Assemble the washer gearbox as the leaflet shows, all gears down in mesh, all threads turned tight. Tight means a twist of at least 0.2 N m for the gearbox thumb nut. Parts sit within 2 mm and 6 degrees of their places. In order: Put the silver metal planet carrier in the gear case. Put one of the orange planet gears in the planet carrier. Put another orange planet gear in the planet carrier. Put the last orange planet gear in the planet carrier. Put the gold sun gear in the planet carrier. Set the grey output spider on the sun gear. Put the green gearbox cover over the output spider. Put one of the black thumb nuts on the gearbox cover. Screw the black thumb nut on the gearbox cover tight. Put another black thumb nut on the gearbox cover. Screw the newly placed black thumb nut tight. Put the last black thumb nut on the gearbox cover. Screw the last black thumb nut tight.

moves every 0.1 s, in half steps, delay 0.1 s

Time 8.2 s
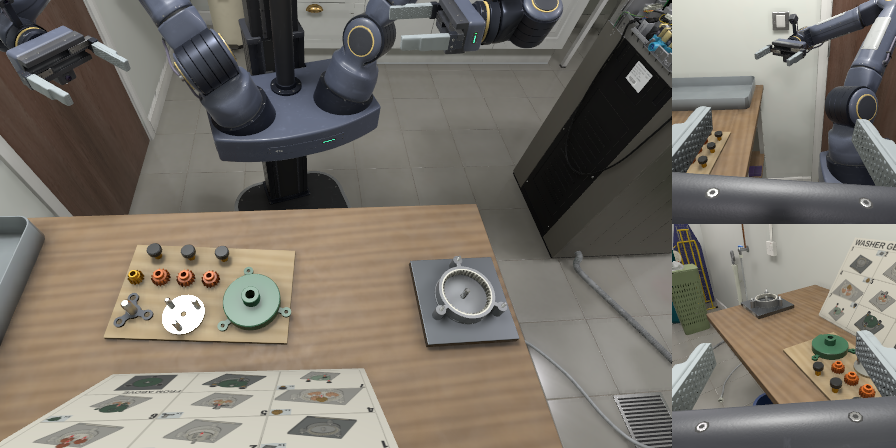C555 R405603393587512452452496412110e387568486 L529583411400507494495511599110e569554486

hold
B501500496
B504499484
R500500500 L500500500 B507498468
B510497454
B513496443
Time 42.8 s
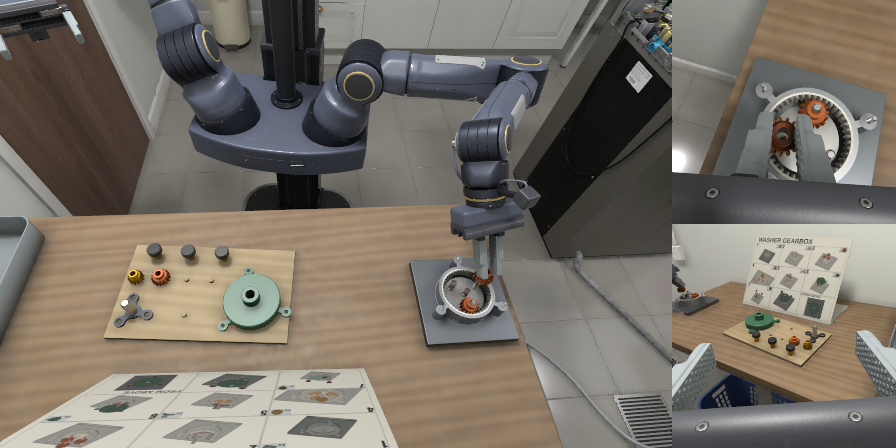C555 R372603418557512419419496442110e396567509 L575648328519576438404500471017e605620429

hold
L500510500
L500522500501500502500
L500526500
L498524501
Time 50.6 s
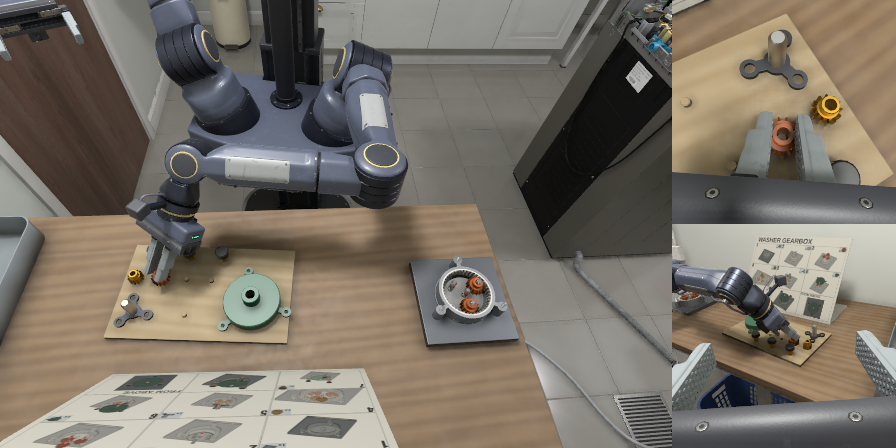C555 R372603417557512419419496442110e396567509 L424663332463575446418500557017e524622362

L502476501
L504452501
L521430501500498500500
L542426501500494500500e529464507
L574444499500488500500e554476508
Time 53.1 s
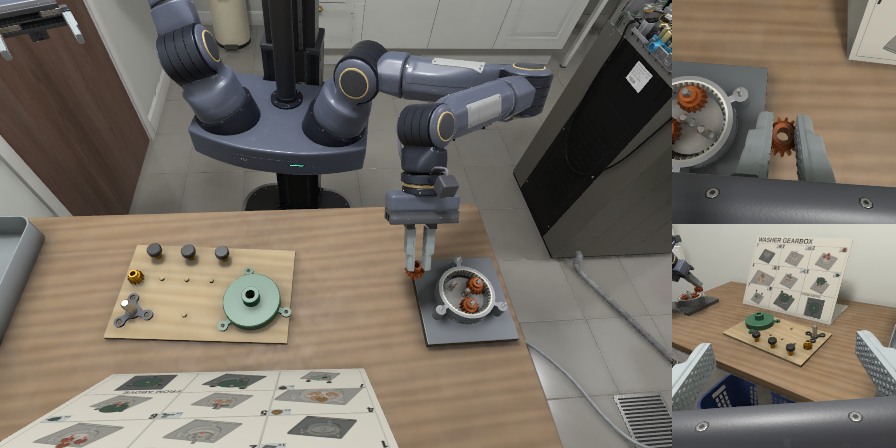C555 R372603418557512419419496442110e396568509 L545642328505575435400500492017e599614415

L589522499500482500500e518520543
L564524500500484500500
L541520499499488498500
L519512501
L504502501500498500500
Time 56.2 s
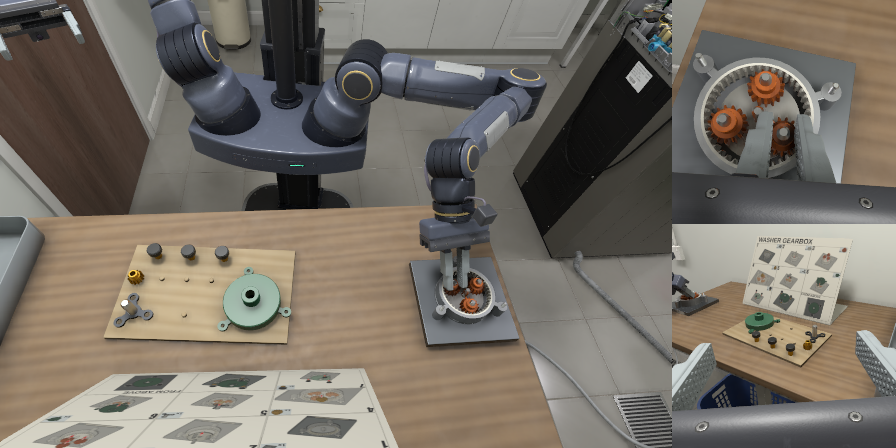C555 R372603418557512419419496442110e396567509 L563658327514575436402500479019e604624425

hold
hold
hold
L501476502
L496452501500500500506
L471442501500504500500
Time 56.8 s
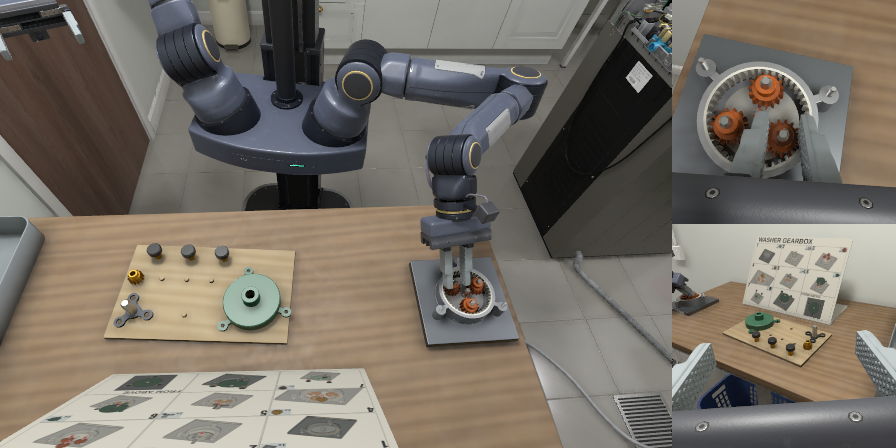C555 R372603418557512419419496442110e396567509 L563654327514576436402500479023e604623425

L443442503500508500500
L417464506502510499500e481474453
L398488506504512499500e475484438
L390498506502514499500e470486433
L388498507502516499500e463484431
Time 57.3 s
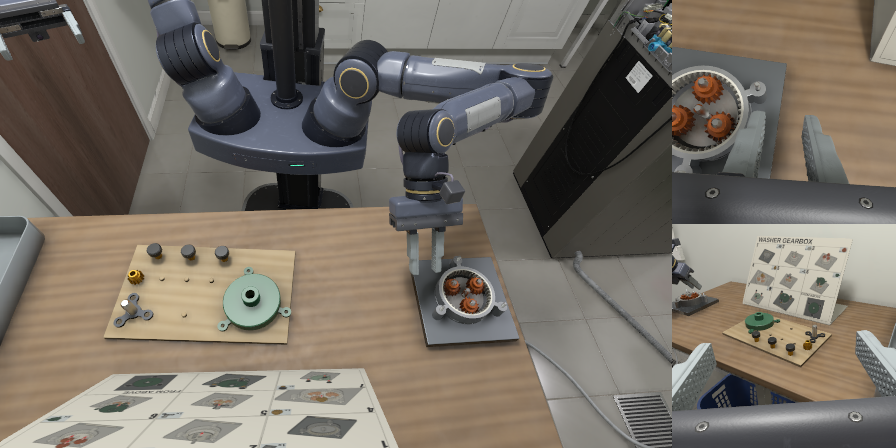C555 R372603418557512419419496442110e396567509 L543645328509577436401501487029e599615415

L388498507504516499500e456482427
L390500506504514501500e452486428
L390500508502514501500e444486428
L389498509502514499500e439490427
L390498508502514499500e432490429
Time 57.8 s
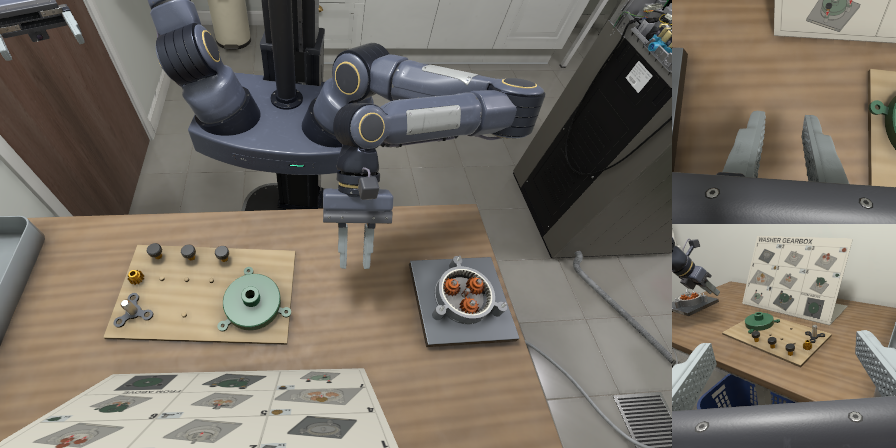C555 R372603418557512419419496442110e396567509 L512645330500578437400501501029e587610395

L390498506502516501500e429492436
L390498508502516501500e424494439
L390498508504514499500e418496441
L392498508502514499500e416496448
L392498508502514501500e413498455
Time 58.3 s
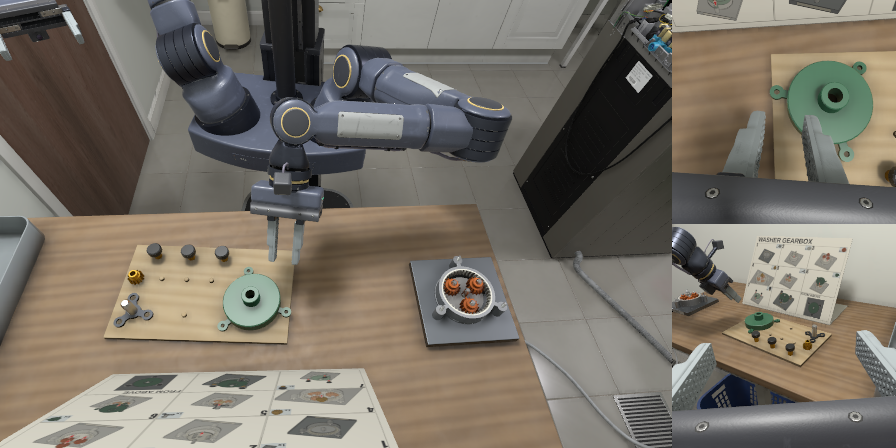C555 R372603417557512419419496442110e396567509 L482645332493580440401502515029e566608377

L392496508502516501500e411498461
L393498510502516499500e413500467
L393498510502514499500e410502472
L390498508502514501500e405502478
L390498508502516501500e409502485
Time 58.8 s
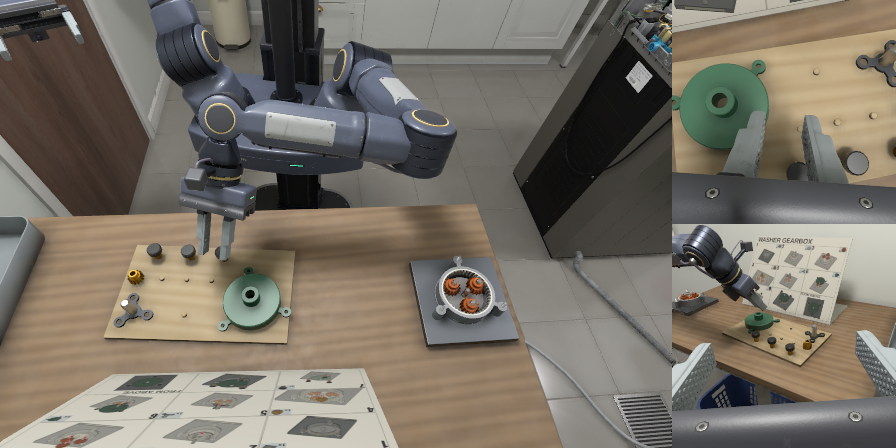C555 R372603417557512419419496442110e396567509 L452645334485581444404502528029e541607367

L391496510502516499500e404504490
L393498510502514499500e406504496
L396502507502514501500e411508501
L410522503502518501500e428520501
L431542498502520501500e454530500
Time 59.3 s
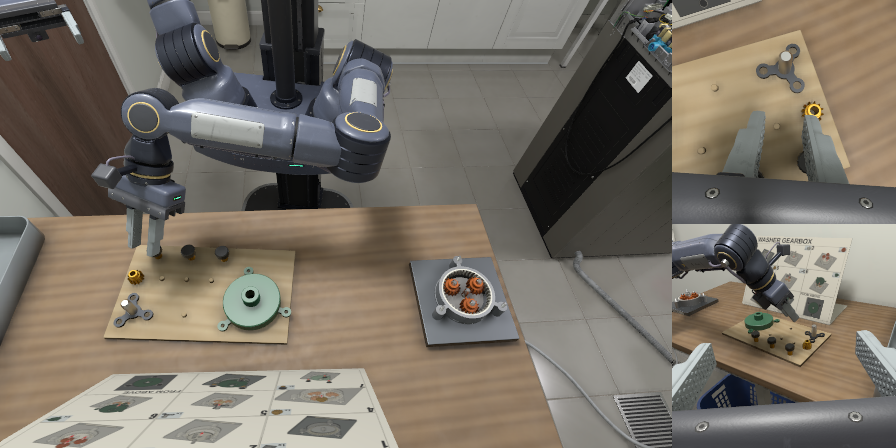C555 R372603417557512419419496442110e396567509 L422646336477583449409501542029e515608365

L459544494502518501500e479530497
L482536494502512499500e491528496
L499520496500506500500e503516497
hold
hold
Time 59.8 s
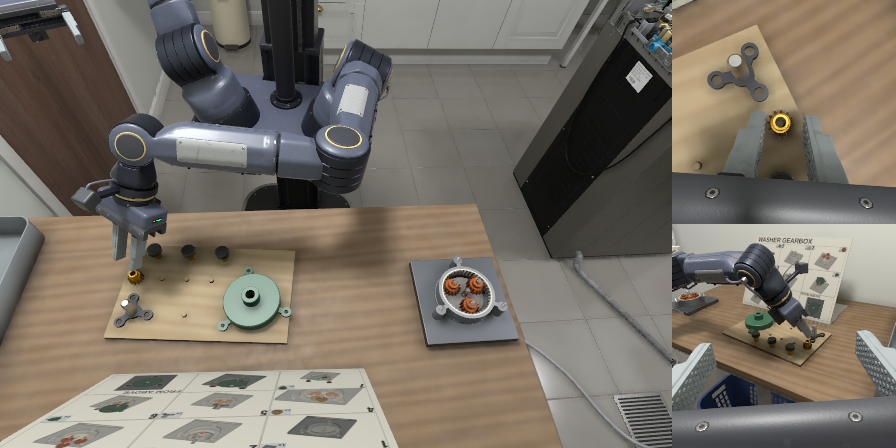C555 R372604417557512419419496442110e396567509 L414655335472584454414500552029e508615365

hold
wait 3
L505496503
hold
hold
hold
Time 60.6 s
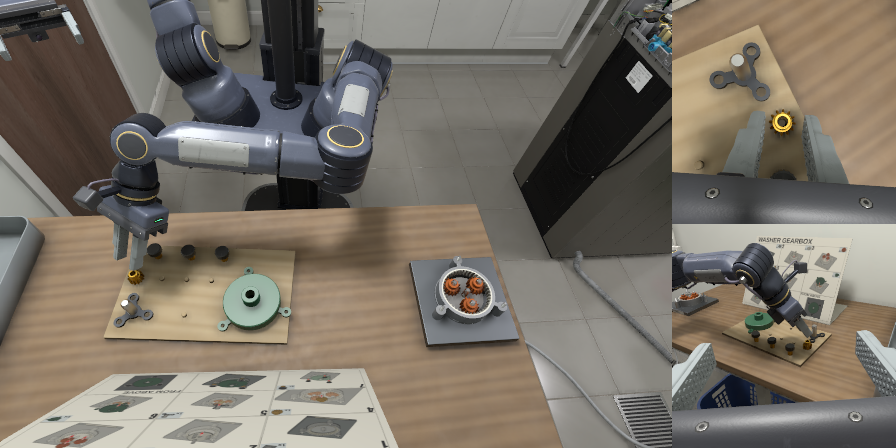C555 R372603417557512419419496442110e396568509 L414655335472584453414500552029e508615364

L499516496
L495532489
L493536487
L496530491501500502471
L499518496
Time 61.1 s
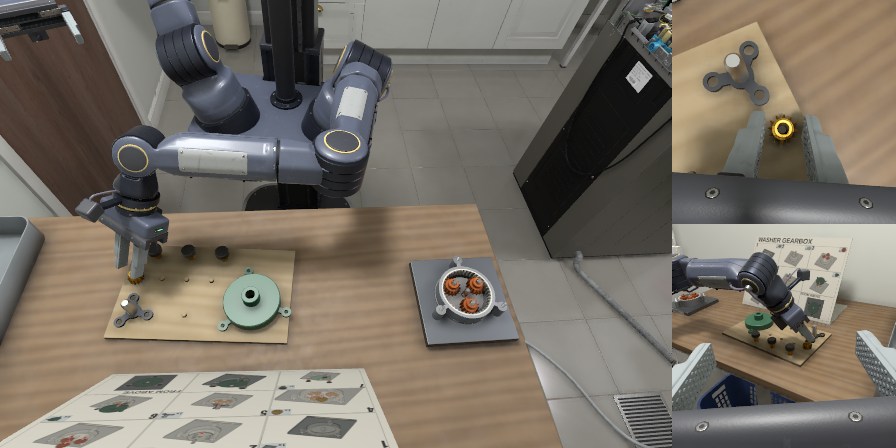C555 R372603417557512419419496442110e396568509 L413660333472584454414500552029e507618364

L501506498
hold
hold
hold
hold
L501478502
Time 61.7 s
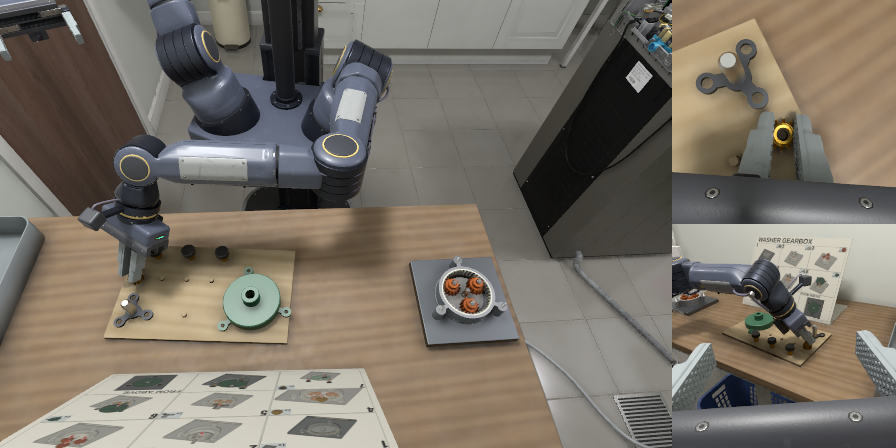C555 R372603417557512419419496442110e396568509 L413663332472584454414500552015e507619364

L504454501
L519430501498498501500
L539424500498496501500e527466501
L568444499500494500500e551478497
L594470496500490500500
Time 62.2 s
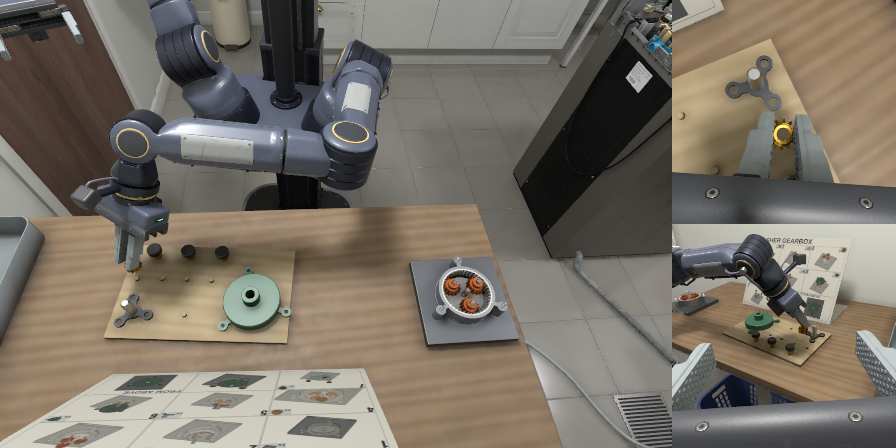C555 R372603418557512419419496442110e396567509 L418649332472584453414500550015e510613365

L607490497500488500500
L611494497502488499500
L607494497502488499500e591500509
L609496496500488500500e590504513
L607496497500488500500e588500520
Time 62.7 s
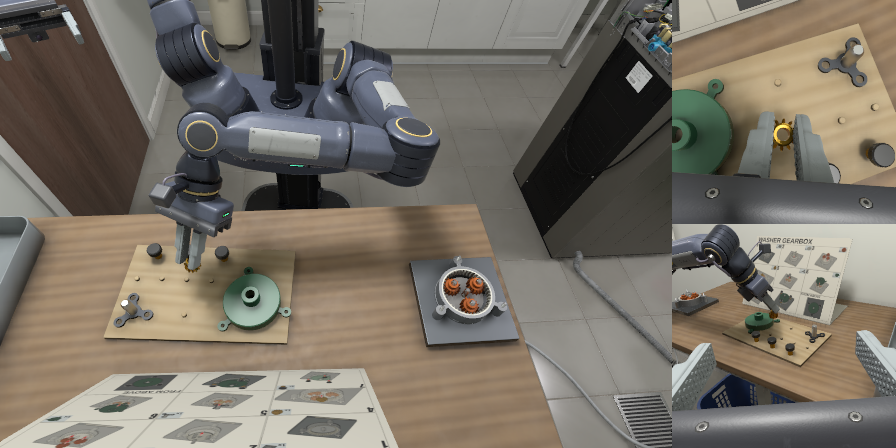C555 R372603417557512419419496442110e396567509 L447646330477584450409499541015e535610365

L607494497500488500500e588496526
L609494496500488500500e587496533
L607494497501490498500e586498537
L607496497501490498500e581502541
L607496497500488500500e578504545
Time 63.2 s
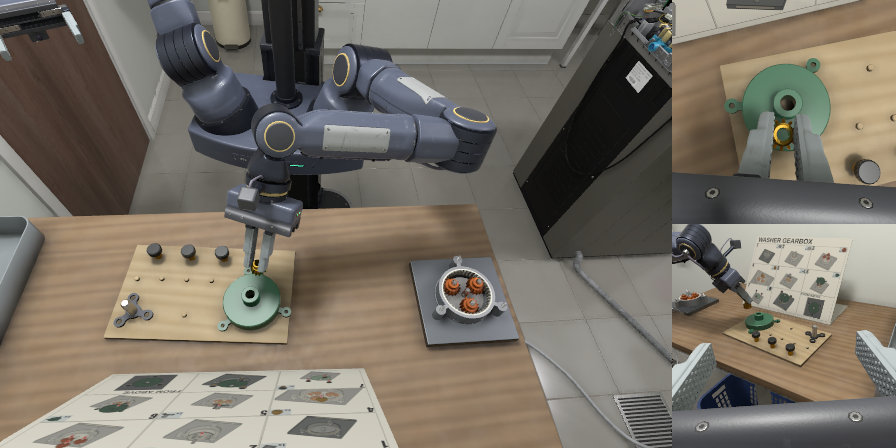C555 R372603417557512419419496442110e396567509 L476645329483584448405500531015e559610373

L607494497500488500500e578504552
L605494497500488500500e570504554
L607494497500488500500e567504559
L607496497500488500500e562504560
L607496497500488500500e558508561
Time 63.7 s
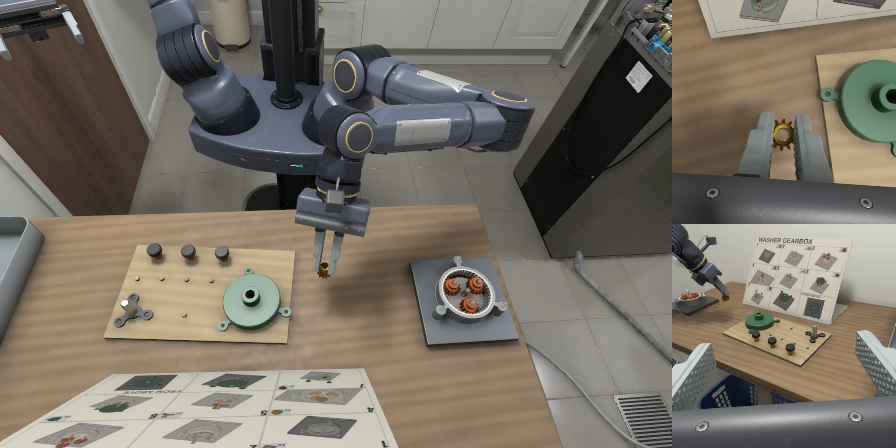C555 R372603417557512419419496442110e396567509 L505644327489584447402499520015e580611387

L603494498500488500500e551508561
L605494497500488500500e545510560
L607496497499488498500e541508562
L607496497499488498500e536510559
L602494496500490500500e531510556
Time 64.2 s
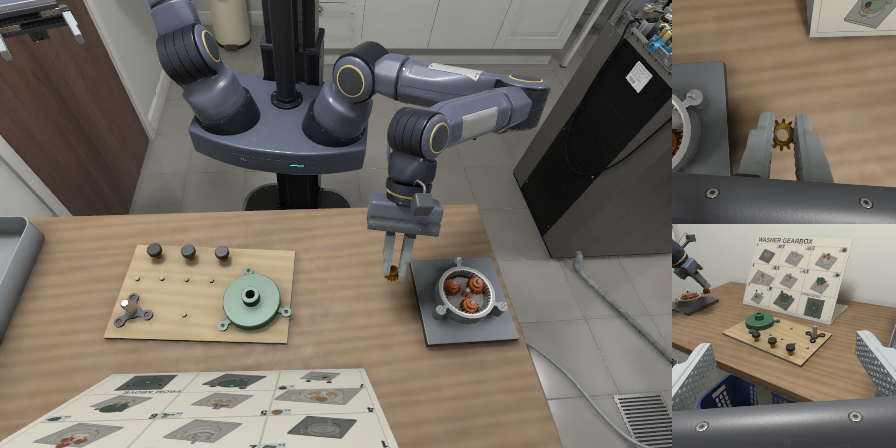C555 R372603418557512419419496442110e396567509 L534643326495584446400500509015e594614405

L607496497500488500500e526510553
L605500497500488500500e524514550
L598510497500486500500e520516544
L582520497500486500500e513514532
L560524499499490498500e508514521
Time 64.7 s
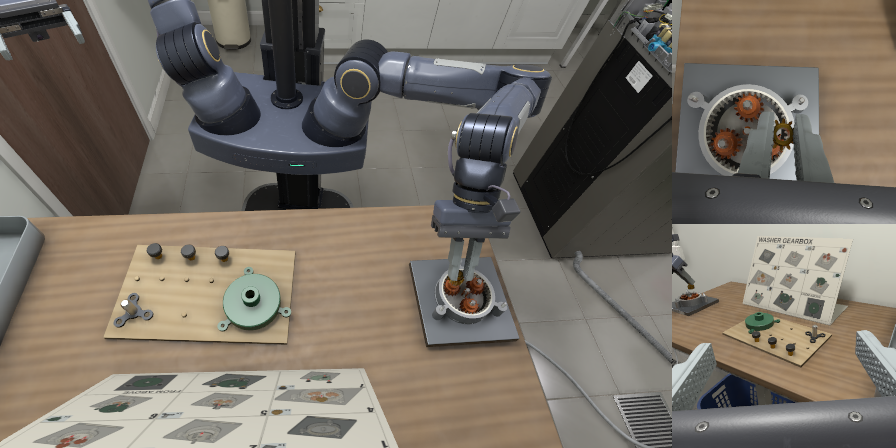C555 R372603418557512419419496442110e396567509 L562644325501584446400499497015e601617419

L537520500499492498500
L517512502
hold
L498498501
hold
hold
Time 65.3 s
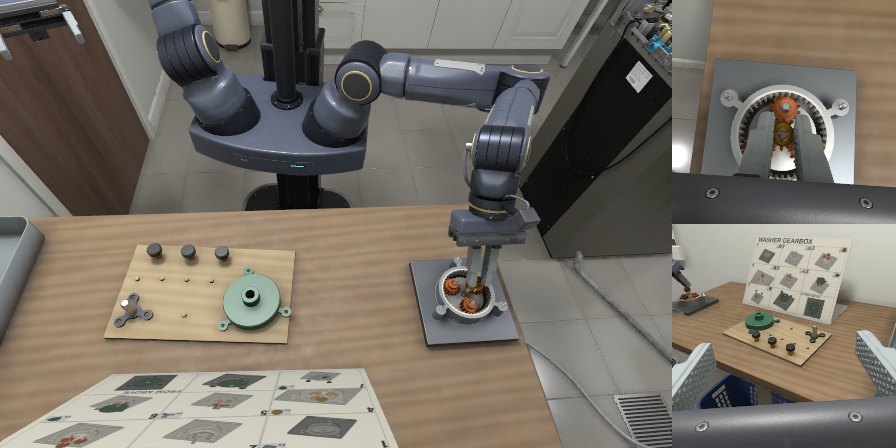C555 R372603418557512419419496442110e396568509 L569648324504584446400500492015e603620422

hold
L498498501
L496498499
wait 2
L501500502
hold
L501506502
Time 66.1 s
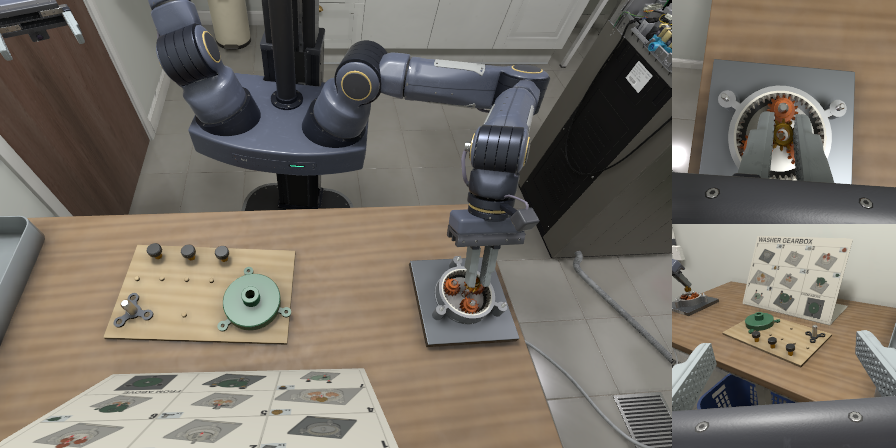C555 R372603418557512419419496442110e396568509 L569648324504584446400500492015e603620422

L501516502
L501524502
L500526500
L500522500
L501520502
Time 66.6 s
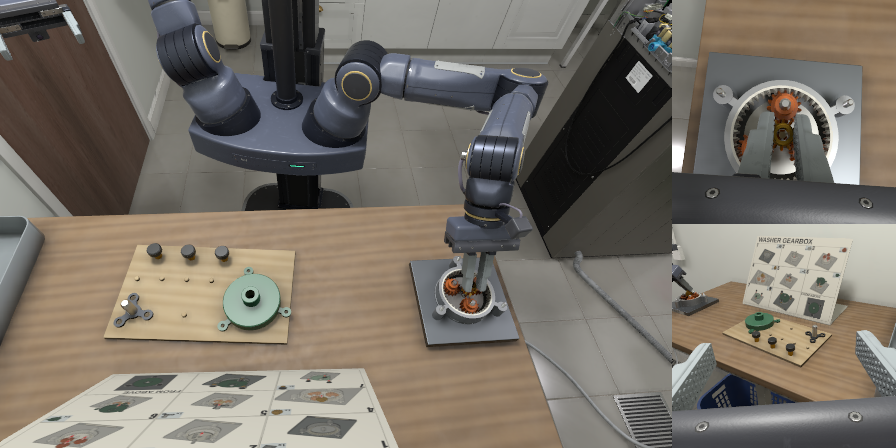C555 R372603418557512419419496442110e396568509 L569653324504584446400500492015e603622422

L499520502
L499518502
L501512502e499514498
Re499500502
hold
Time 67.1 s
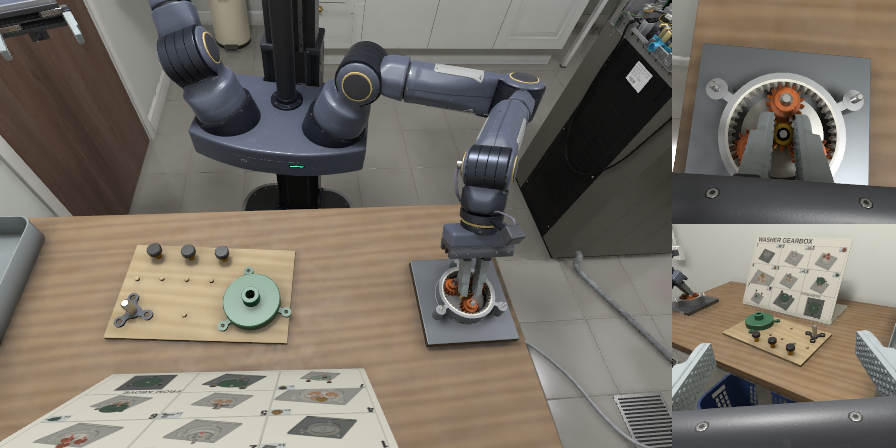C555 R372603418557512419419496442110e397568509 L569658324504584446400500492015e603625423

hold
hold
L500500500
L500500500500500500510
L500500500500500500506
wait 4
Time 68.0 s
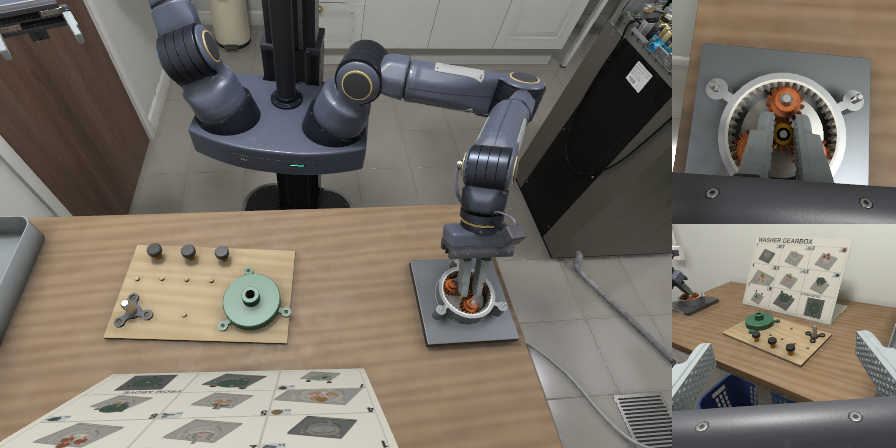C555 R372603418557512419419496442110e396568509 L569658324504584446400500492015e603625423

hold
hold
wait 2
L499476502
L494452502500502500510
L471440499500504500500e493474483
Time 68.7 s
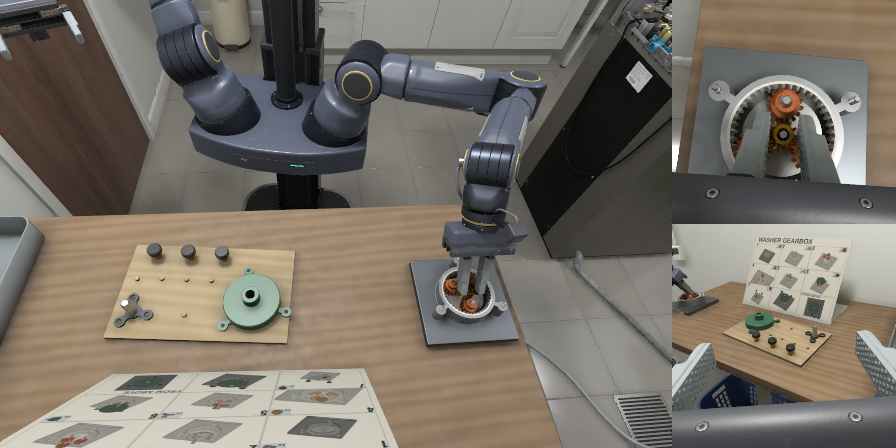C555 R372603418557512419419496442110e396568509 L569655324504584446400500493021e603624423

L442446499498506501500
L413464498498510501500
L394486499498512501500
L392498498496512501500e475492447
L387498497496512501500e471498439
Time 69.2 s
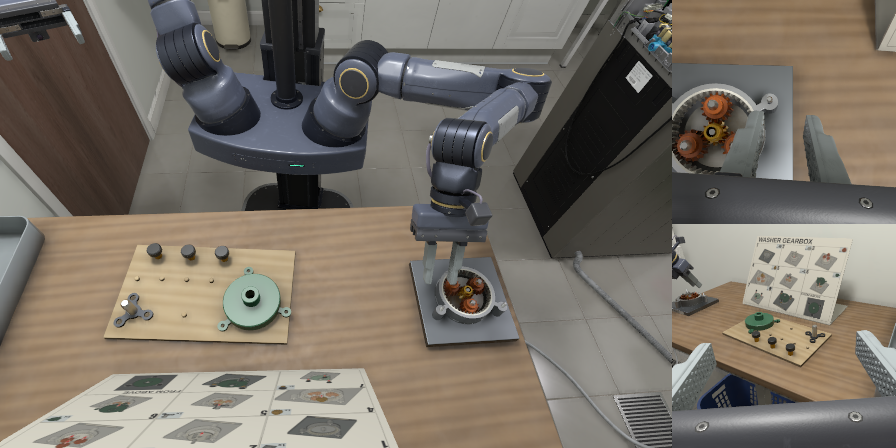C555 R372603418557512419419496442110e396568509 L548645324499583444400499501031e600617415

L390498498496512501500e467496438
L388498499496512501500e460492436
L388498499498512501500e455494433
L388498499498512501500
L390498500496512501500
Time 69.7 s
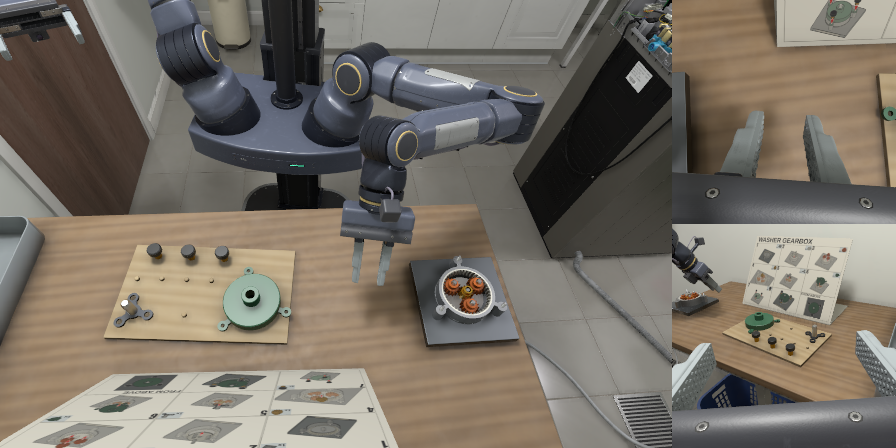C555 R372603418557512419419496442110e396568509 L518645323492581442401499512031e589615397

L390498500496514501500e442496439
L388498501497514503500e434498439
L388498499497512503500e428498440
L388498499496512501500e423498444
L390498500496512501500e420500449
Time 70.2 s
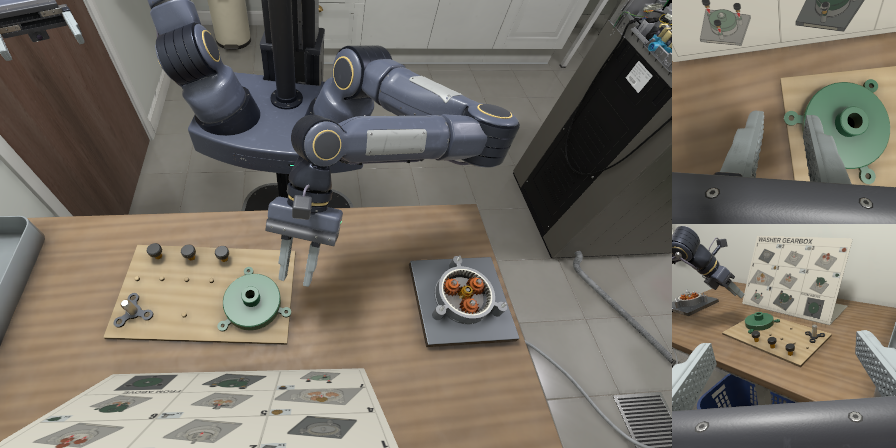C555 R372603417557512419419496442110e396568509 L487645323485580441403498523031e572613380

L390498500498512501500e417500454
L392496500498512501500e413498459
L388498501496512501500e412498465
L392498500496512501500e416500473
L392496500497514503500e411504476
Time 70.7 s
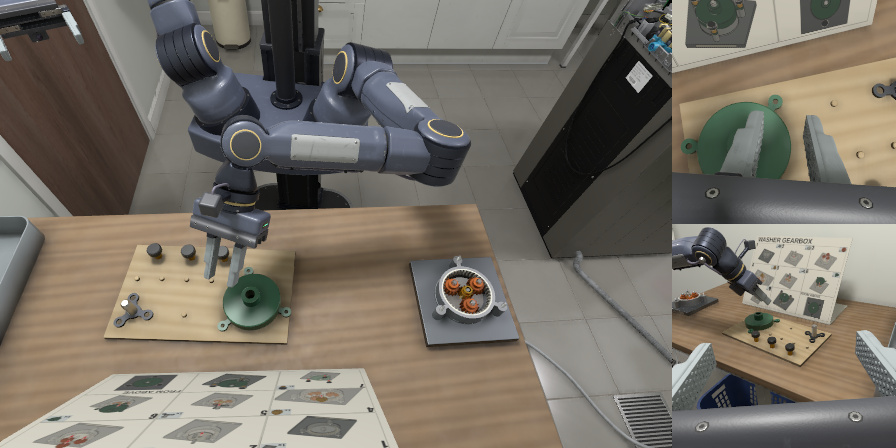C555 R372604417557512419419496442110e396568509 L456645322478578441406499534031e548613368

L392496500497512503500e410502482
L392498500496512501500e406502488
L392502500496514501500e409506493
L405520494494516502500e429518496
L425538489494516502500e448528497
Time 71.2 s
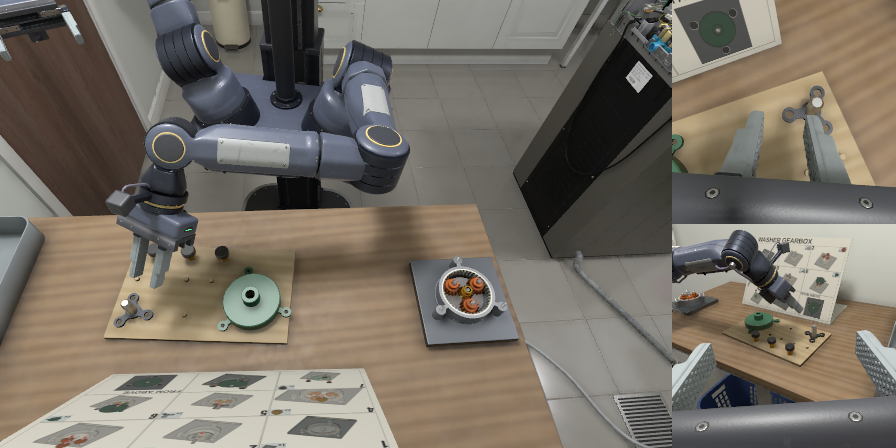C555 R372604417557512419419496442110e396568509 L426646322470576443411500546031e523613364

L458542488497514503500
L483534490497510503500
L498518494
L502504499498502501500
hold
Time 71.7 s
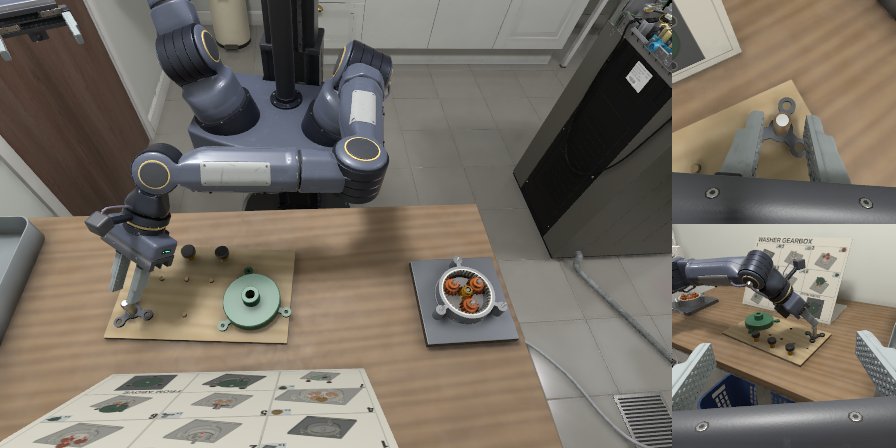C555 R372603417557512419419496442110e396568509 L418654319464574443416500553031e516619363

hold
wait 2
L505498503
L507498502
hold
hold
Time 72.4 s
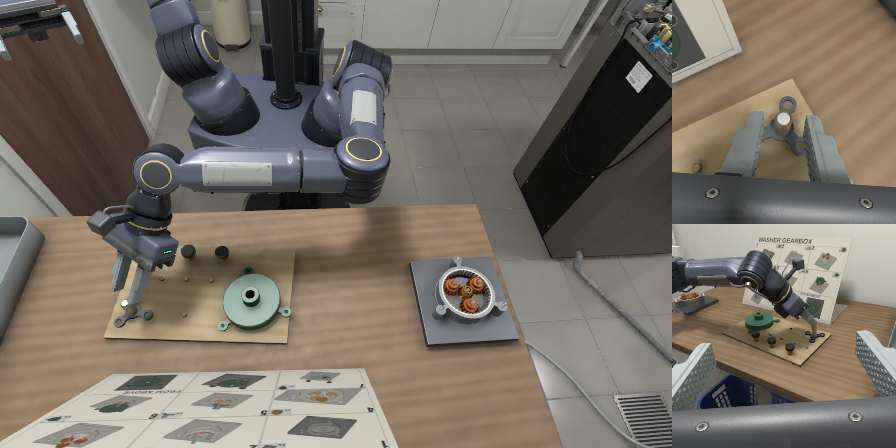C555 R372603417557512419419496442110e396568509 L418655319464574443416500554031e516620363

hold
L497514497
L493528489
L493532487
L493526489500500500469
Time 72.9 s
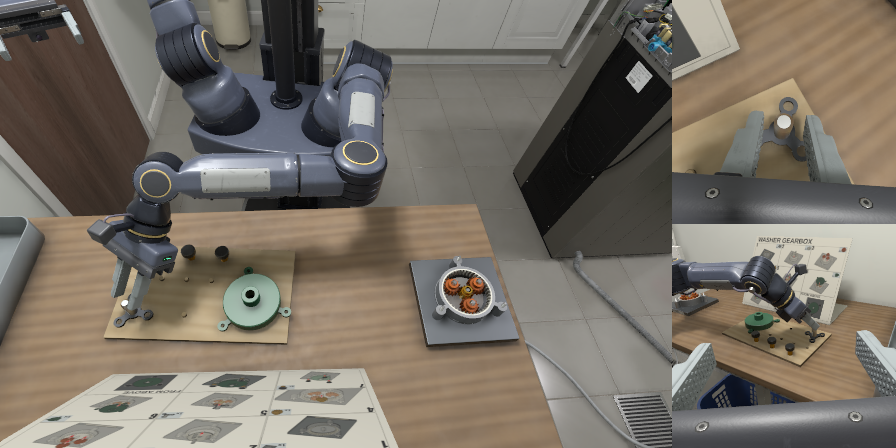C555 R372603417557512419419496442110e396568509 L417659317464574444416500554031e515621363

L497516495
L499506498
hold
hold
hold
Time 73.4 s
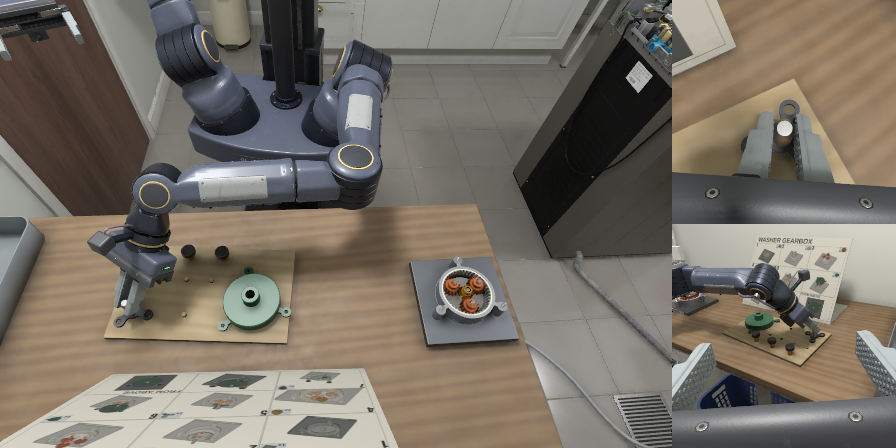C555 R372603417557512419419496442110e396568509 L416662316464574444416500554015e514623363

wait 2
L501474502
L504450501
L521430503500498500500e515470502
L547424504500494500500e533470501
L576444505500488500500
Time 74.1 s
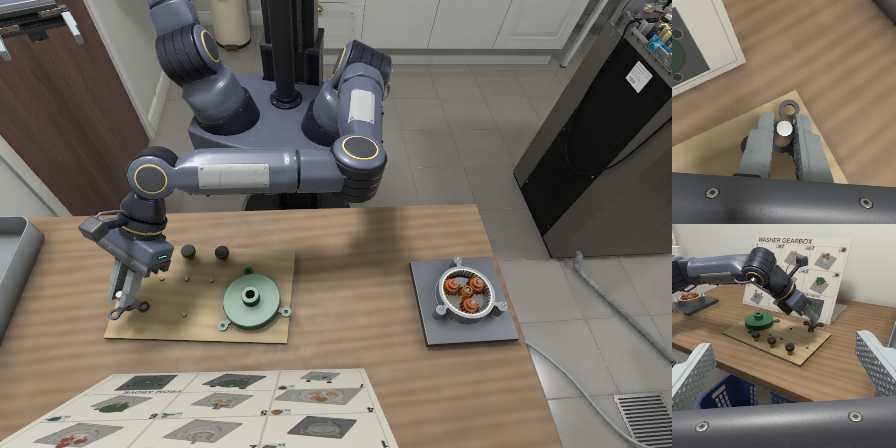C555 R372603417557512419419496442110e396568509 L419651316465574443415500553015e515619363

L601474506500484500500
L612490508500484500500
L616494507500484500500e594492512
L614496507500484500500e587496516
L614496507500484500500e589498522
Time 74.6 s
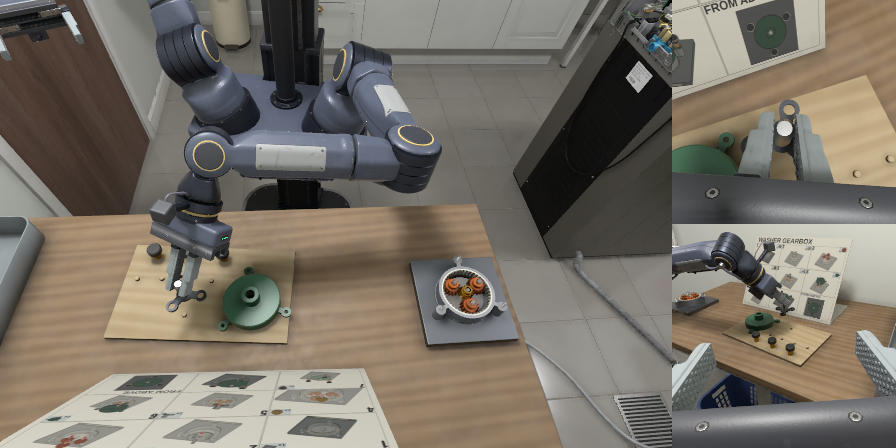C555 R372603417557512419419496442110e396568509 L446645317473574439409500540015e536614365

L614494509500484500500e588496528
L612494510502482499500e585494533
L614494507502482499500e583494538
L614494507500484500500e582494544
L614494507500484500500e584498550
